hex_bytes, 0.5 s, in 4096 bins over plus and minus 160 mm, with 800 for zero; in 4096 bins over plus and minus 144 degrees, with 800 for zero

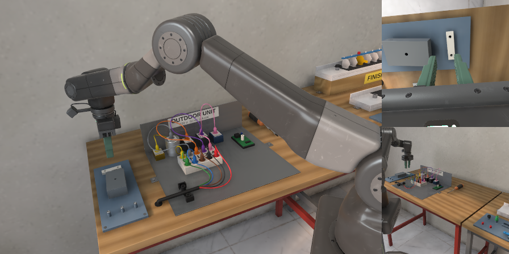R -305 465 783, -7 99 -8, -37 5 93, 29. Base. Camera 1333, -4 46 89, 100 10 0

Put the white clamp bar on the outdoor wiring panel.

83C8599907DF7C27F1B66800800800
